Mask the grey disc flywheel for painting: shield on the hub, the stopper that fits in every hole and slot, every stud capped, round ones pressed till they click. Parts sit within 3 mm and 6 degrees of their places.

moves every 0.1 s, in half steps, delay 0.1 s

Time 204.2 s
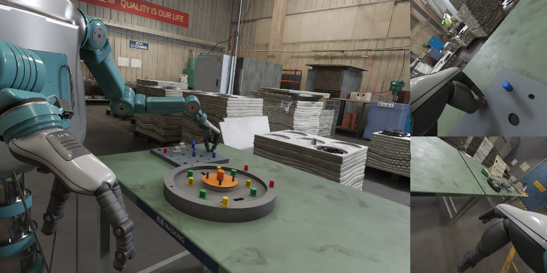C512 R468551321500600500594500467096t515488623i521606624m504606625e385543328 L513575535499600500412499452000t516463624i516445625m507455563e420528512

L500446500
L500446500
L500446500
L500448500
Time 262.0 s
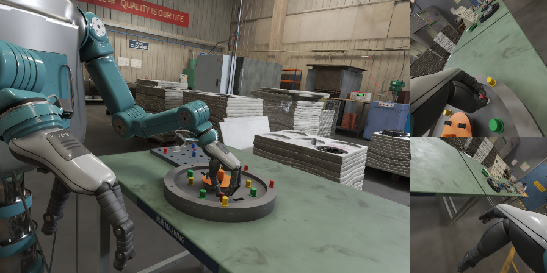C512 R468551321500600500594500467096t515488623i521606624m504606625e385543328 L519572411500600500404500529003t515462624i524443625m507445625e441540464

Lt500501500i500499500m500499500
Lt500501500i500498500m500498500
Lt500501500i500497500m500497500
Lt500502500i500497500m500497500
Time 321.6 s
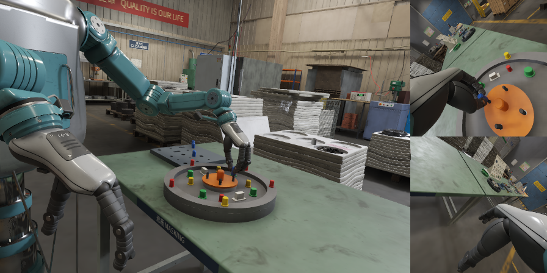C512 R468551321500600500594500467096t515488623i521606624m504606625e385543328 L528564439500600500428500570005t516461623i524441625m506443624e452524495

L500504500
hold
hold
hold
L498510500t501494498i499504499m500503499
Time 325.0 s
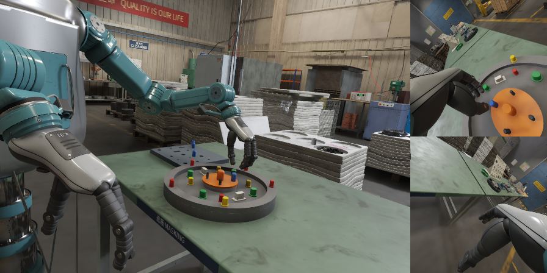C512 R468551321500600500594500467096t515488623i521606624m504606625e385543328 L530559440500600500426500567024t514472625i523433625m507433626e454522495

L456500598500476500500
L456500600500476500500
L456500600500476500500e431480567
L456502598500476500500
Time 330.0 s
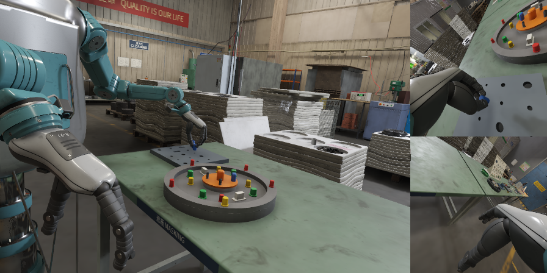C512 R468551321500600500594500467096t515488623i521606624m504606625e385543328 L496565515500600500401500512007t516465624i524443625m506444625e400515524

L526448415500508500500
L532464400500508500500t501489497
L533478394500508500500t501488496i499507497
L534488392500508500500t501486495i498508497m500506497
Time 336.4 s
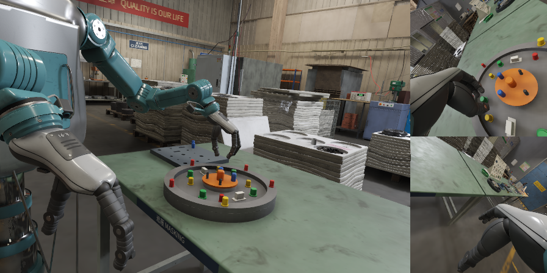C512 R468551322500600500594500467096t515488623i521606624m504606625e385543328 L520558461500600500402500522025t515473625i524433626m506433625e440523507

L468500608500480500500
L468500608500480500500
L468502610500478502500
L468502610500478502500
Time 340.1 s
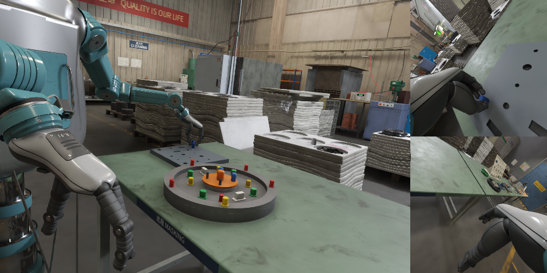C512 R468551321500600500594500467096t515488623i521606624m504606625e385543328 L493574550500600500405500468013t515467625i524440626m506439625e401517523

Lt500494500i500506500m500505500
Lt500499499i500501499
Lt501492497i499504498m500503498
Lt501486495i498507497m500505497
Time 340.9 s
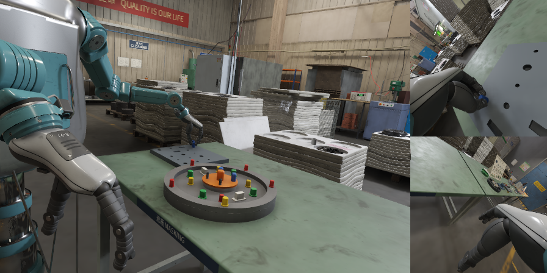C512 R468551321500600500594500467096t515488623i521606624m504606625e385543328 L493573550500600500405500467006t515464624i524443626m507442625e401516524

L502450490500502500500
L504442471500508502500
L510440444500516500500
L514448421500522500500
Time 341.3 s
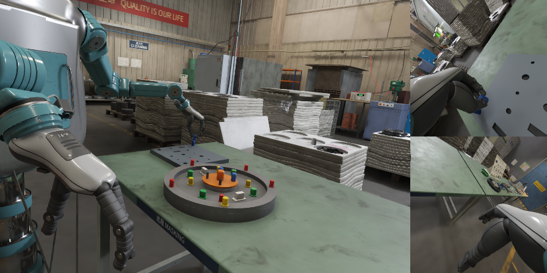C512 R468551322500600500594500467096t515488623i521606624m504606625e385543328 L494563546500600500404500471006t515463624i524443626m507442625e400514525

L518462404500524500500
L519478396500526502500
L520488394500526500500t502487496i499508497m499506497e519494505
L520494394498524500500t502486495m499507497
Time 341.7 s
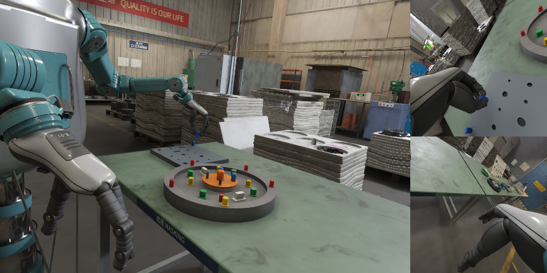C512 R468551321500600500594500467096t515488623i521606624m504606625e385543328 L498556526500600501401500488006t515463624i524443626m507442625e401512526

L520498394498524500500t502484495i498509497
L520500392498524500500m500507497
L520500392500526500500
L520500392500526500500
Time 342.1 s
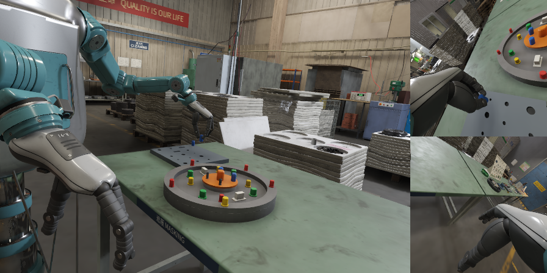C512 R468551321500600500594500467096t515488623i521606624m504606625e385543328 L502555504500600500400500505005t515463624i524443626m506442625e407512527

L520500394498524500500
L520500394498524500500
L520500394498524498500
L520498392498526498500
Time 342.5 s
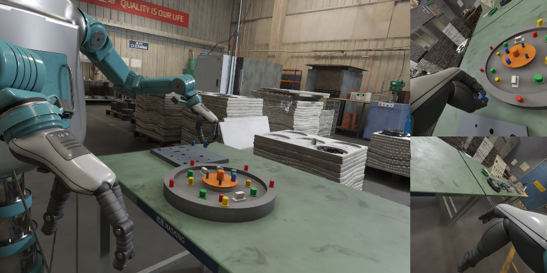C512 R468551321500600500594500467096t515488623i521606624m504606625e385543328 L506555482500600501403499523005t515463624i524443626m506442625e419511526

L520498392498526500500
L520500392500524500500
L518500392498524500500
L518500390498526500500t503488495m500506497
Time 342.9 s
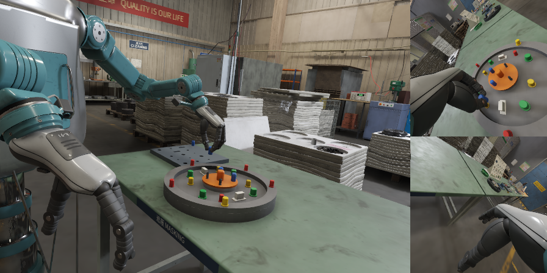C512 R468551322500600500594500467096t515488623i521606624m504606625e385543328 L510555459500600501408500540005t515463624i524443626m506442625e433514520

L520500392498526500500t503489496i498508497
L521500396500520498500t503490497m500505498
L518500404i498507497m500504498
L515504425
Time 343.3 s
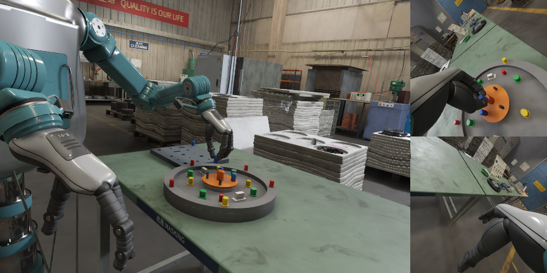C512 R468551321500600500594500467096t515488623i521606624m504606625e385543328 L514555437500600501416500554006t515464624i524443626m506443625e445521505

L515510453498500500500
L513514480
Lt502488496i499507498
hold
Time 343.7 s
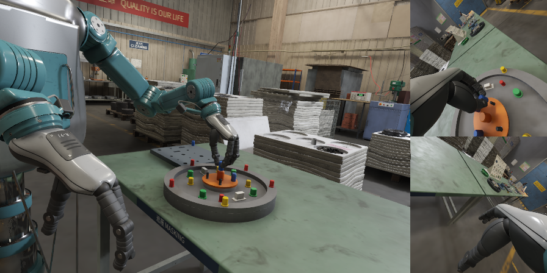C512 R468551321500600500594500467096t515488623i521606624m504606625e385543328 L517557429500600500416500554006t515464625i524443625m506443625e450525495

hold
L500500500
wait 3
L496512499
L492524499
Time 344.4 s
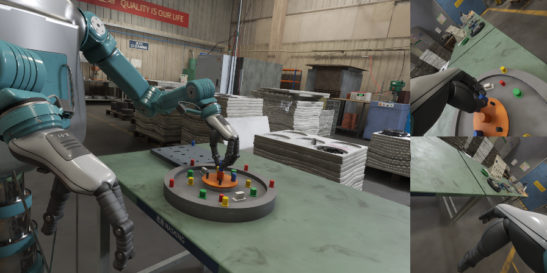C512 R468551321500600500594500467096t515488623i521606624m504606625e385543328 L517557429500600500416500554006t515463624i525443626m506442625e450525495

L496528499
L504520501
L508516501
L508512501
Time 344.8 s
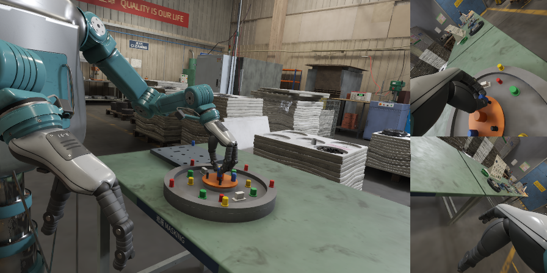C512 R468551321500600500594500467096t515488623i521606624m504606625e385543328 L517562429500600500416500554006t515463624i525443626m506442625e449526495

L506510499
L502506500
hold
Lt502488496i498508497m499505498
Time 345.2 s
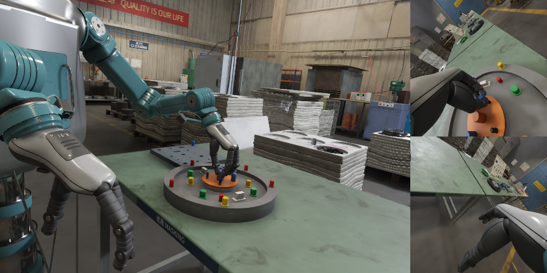C512 R468551321500600500594500467096t515488623i521606624m504606625e385543328 L518564429500600500416500554006t515463624i525443626m506442625e449527494

hold
Lt502487496i498509497
Lm500505498
L500506500t501493498i499504499m500503499
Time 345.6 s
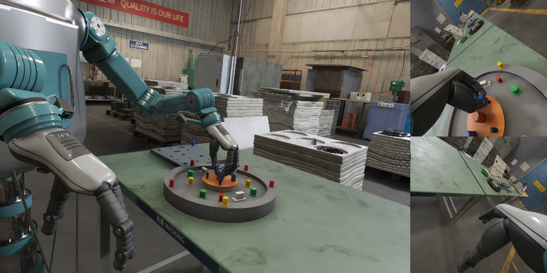C512 R468551321500600500594500467096t515488623i521606624m504606625e385543328 L518564429500600500416500554005t515463624i525443626m506443625e449527494

L500516500t501500500i499500500m501500500
L498520500t500501500i500499500m500499500
L498514500t500502500i500498500m500498500
Lt500502500i500498500m499498500
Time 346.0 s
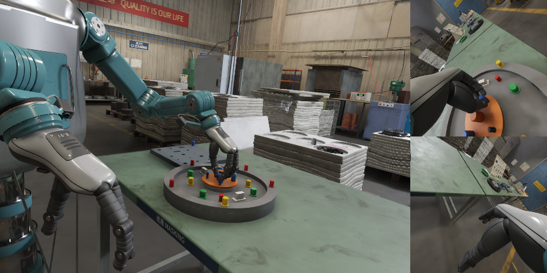C512 R468551321500600500594500467096t515488623i521606624m504606625e385543328 L518567429500600500416500554008t515465625i525442626m506442625e448527494

Lt500502500i500497500m500497500
L500498500t500507500i499492500m500492500
L500492500i499493499m501493500
L504484497m501496500
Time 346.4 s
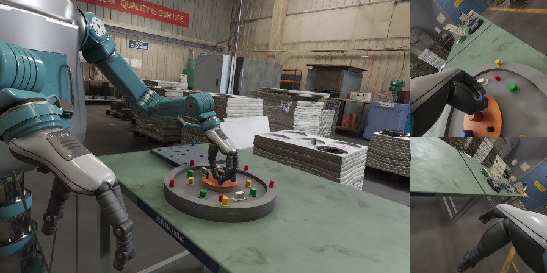C512 R468551321500600500594500467096t515488623i521606624m504606625e385543328 L518567429500600500416500554015t515468625i524438626m506438625e448528494

L507476495
L515478490
L524488484
L526502484
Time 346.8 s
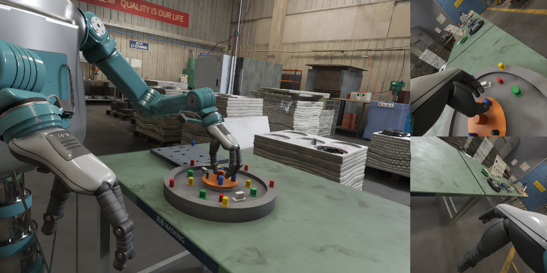C512 R468551321500600500594500467096t515488623i521606624m504606625e385543328 L519563428500600500416500554024t515472625i524433625m507434625e450527493

L515518492
L504528497
L498536502
L498542502
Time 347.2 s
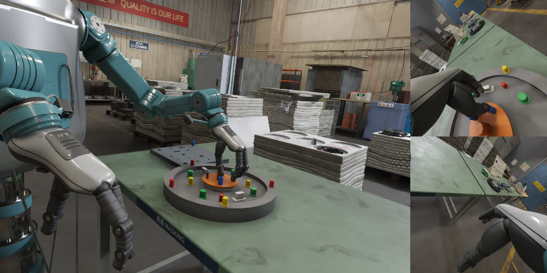C512 R468551321500600500594500467096t515488623i521606624m504606625e385543328 L523564426501600499416501554026t515474625i524433625m507434625e452527490

hold
hold
Lt501497500
hold
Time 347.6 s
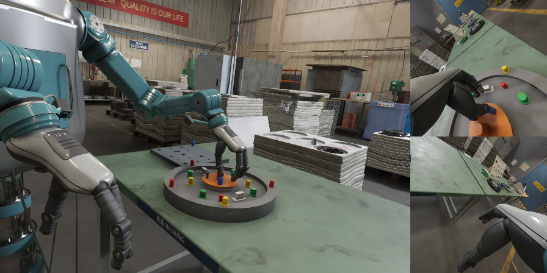C512 R468551321500600500594500467096t515488623i521606624m504606625e385543328 L523564425500600500416500554027t515475624i524433625m507434625e452527489

L497536505t501496500
L497522505
L496504503t501496500
L498490502
L499476504
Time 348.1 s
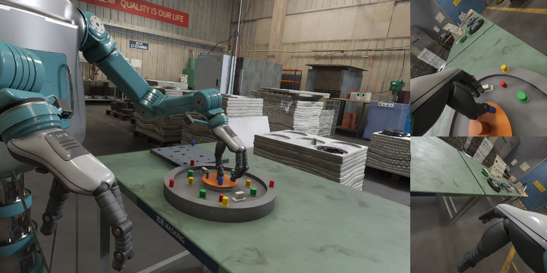C512 R468551321500600500594500467096t515488623i521606624m504606625e385543328 L523564426499600501416499554025t515473624i524433625m507434625e452526489

L495468521500498498500t500501500
L490472542500494498500
L485486573500486500500t500502500
L480496594500480500500
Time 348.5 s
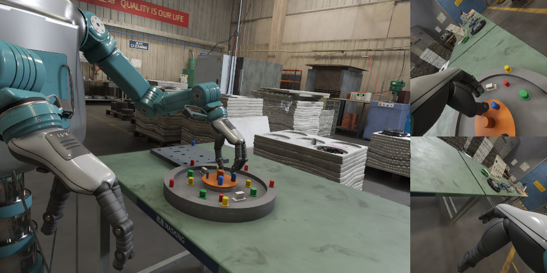C512 R468551321500600500594500467096t515488623i521606624m504606625e385543328 L522559430500600500415500552024t515472624i524433625m507434625e451525494

L477500605500476500500t500501500
L476500607500474500500
L476500609500474500500
L476502609500474500500
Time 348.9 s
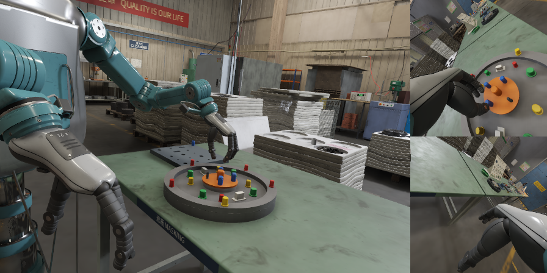C512 R468551321500600500594500467096t515488623i521606624m504606625e385543328 L517558450500600500407500538025t515473624i524433625m507434625e442521509

L476502609500474502500
L478500608500474502500
L478500608502474500500e440470543
L476502609502474500500e436480532
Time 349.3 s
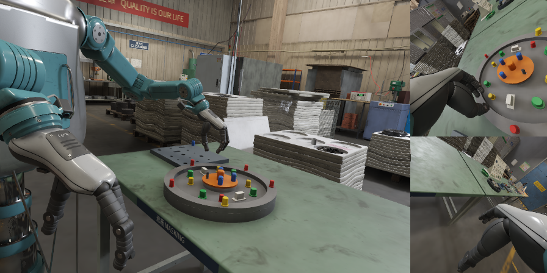C512 R468551321500600500594500467096t515488623i521606624m504606625e385543328 L512558473500600499402500520025t515473624i524433625m507434625e430513522

L474502609502474500500e437488524
L476500609500474500500e440494515
L476502609500474502500
L476502609502474502500
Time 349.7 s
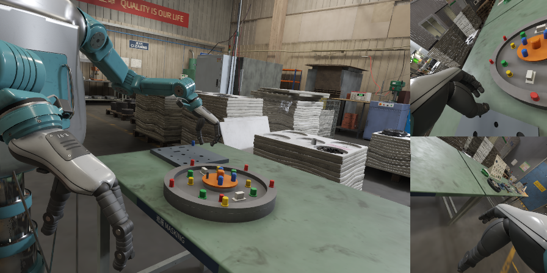C512 R468551321500600500594500467096t515488623i521606624m504606625e385543328 L507558495501600499400501502025t515473624i524433625m507434625e416510527

L476502609502474502500
L476500609502474500500
L476500609500474500500
L476500609500474500500
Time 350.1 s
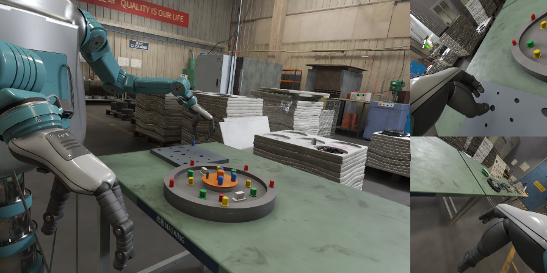C512 R468551321500600500594500467096t515488623i521606624m504606625e385543328 L502558518500600500401500483025t515473624i524433625m507434625e406510528

L478502608502474500500
L478502607502474500500
L476508607502476502500
L477518605500478502500
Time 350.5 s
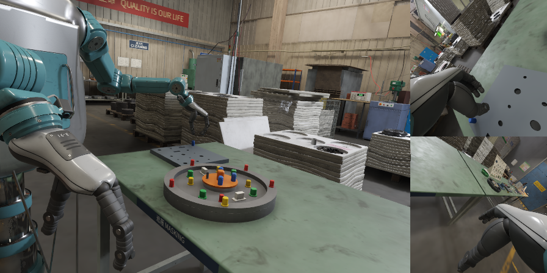C512 R468551321500600500594500467096t515488623i521606624m504606625e385543328 L497558541500600500406500465025t515473624i524433625m507434625e401510527

L481534590500486500500
L486546569e506498501
L490548540
L494538517
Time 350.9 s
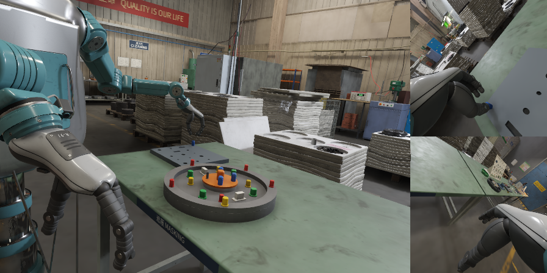C512 R468551322500600500594500467096t515488623i521606624m504606625e385543328 L493565559500600499410500456025t515473624i524433625m507434625e402510528

L501522504502500500500
hold
hold
L500500498
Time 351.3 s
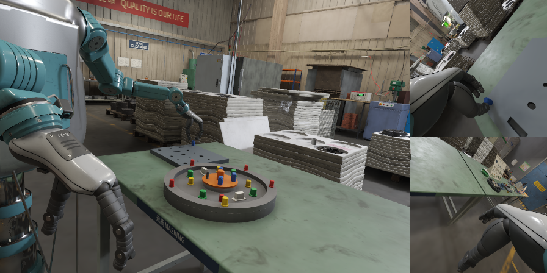C512 R468551321500600500594500467096t515488623i521606624m504606625e385543328 L492570562500600500410500456025t515473624i524433625m507434625e403511527

hold
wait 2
L500510500
L500518500
L500522500
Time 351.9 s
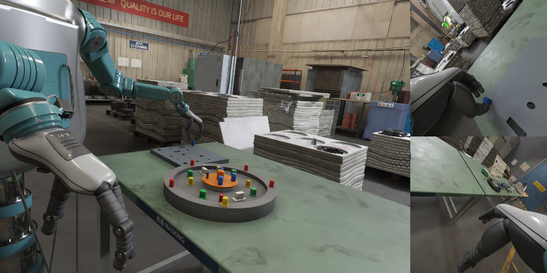C512 R468551321500600500594500467096t515488623i521606624m504606625e385543328 L492571561500600500410500456025t515473624i524433625m507434625e403511527

L500520498
L500514498
hold
hold
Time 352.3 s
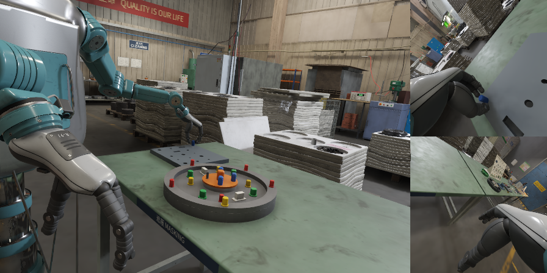C512 R468551321500600500594500467096t515488623i521606624m504606625e385543328 L492575561500600500410500456025t515473624i524433625m507434625e404513526

hold
Lt500495500i500504500m500505500
hold
Li500504500m500505500
Lt500496500i500504500m500505500
Lt500496500i500504500m500505500
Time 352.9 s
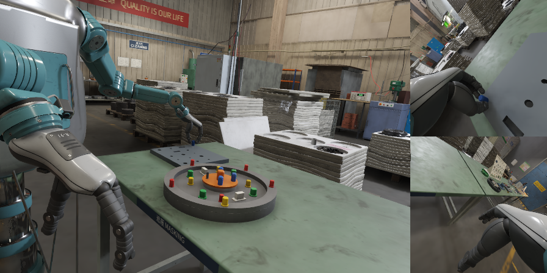C512 R468551321500600500594500467096t515488623i521606624m504606625e385543328 L492575561500600500410500456016t515469624i524437625m507438625e404513526

Lt500496500i500504500m500505500
Lt500501500i500504500m500501500
Li500504500
Li500505500
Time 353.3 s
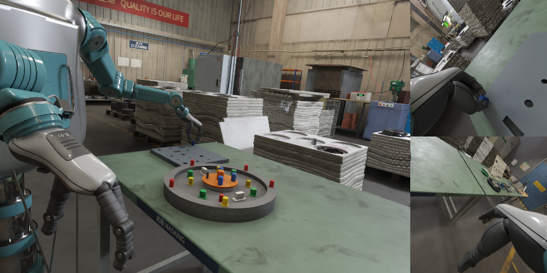C512 R468551321500600500594500467096t515488623i521606624m504606625e385543328 L492575561500600500410500456010t516467625i524441625m507442626e404513526

Li500505500
Lt500496499i500501499m500502499
Lt501490498i499501499m499504499
hold
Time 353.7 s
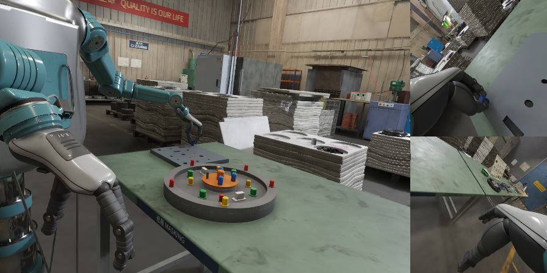C512 R468551321500600500594500467096t515488623i521606624m504606625e385543328 L492575561500600500410500456010t515469624i524445626m507442625e404513526

Lt501492498i499503499m499504499
L500492500t501492497i499505498m500505497
L500478500t501491497i499506498
L500460498500502500500
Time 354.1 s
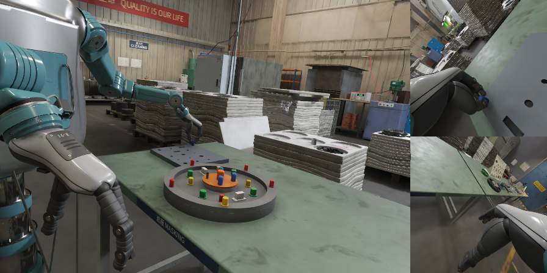C512 R468551321500600500594500467096t515488623i521606624m504606625e385543328 L492574561500600500410500456007t515466624i524443625m506443625e404513526

L501448492500506500500
L502444475500516500500i499504498
L506446457500528500500
L507454440500536500500
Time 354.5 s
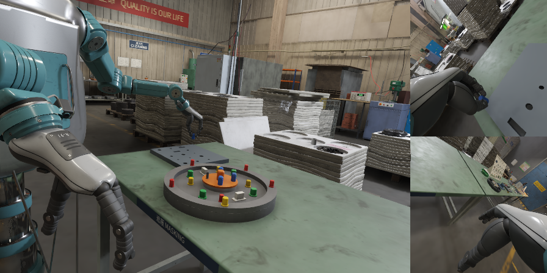C512 R468551321500600500594500467096t515488623i521606624m504606625e385543328 L492564559500600500408500460007t516466624i524444625m506443625e401509528

L509464428500538500500t500490497m500505498
L511476424498538500500t501488497i499505499m500506498
L511484422498538500500t501487496i499506498m499507497
L510490420500538500500t501486496
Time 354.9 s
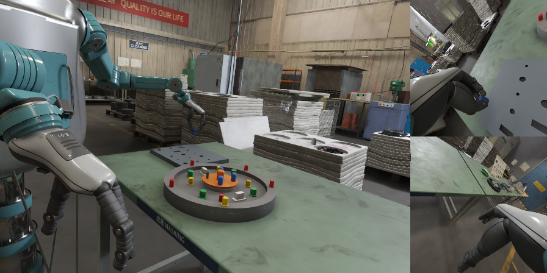C512 R468551321500600500594500467096t515488623i521606624m504606625e385543328 L494557545500600500401500486007t515465624i524444625m507443625e400507529

L510494418500538500500t500491497i499504498m499505497e509488507
L510498420498538500500m500505498
L510500420498538500500
L510500420498538500500
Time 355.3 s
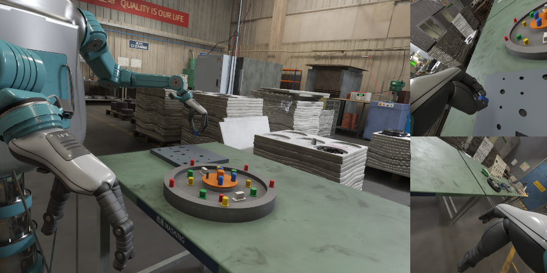C512 R468551321500600500594500467096t515488623i521606624m504606625e385543328 L496555528500600500401500513006t515465624i524444625m506443625e401505530

L510500420500538500500
L510500418500538500500
L510500420498538500500
L510498420498538500500
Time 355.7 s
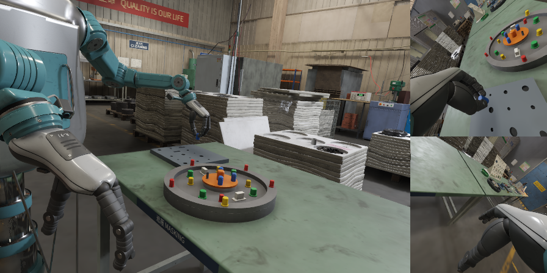C512 R468551321500600500594500467096t515488623i521606624m504606625e385543328 L498555511500600501408500539007t515465624i524444625m506443625e406503531

L510500420500538500500t501491497
L510500418500538500500m500506497
L510500418498538500500i499504499e557474502
L510498418498538500500t502490497i499505499m500507497e561466501
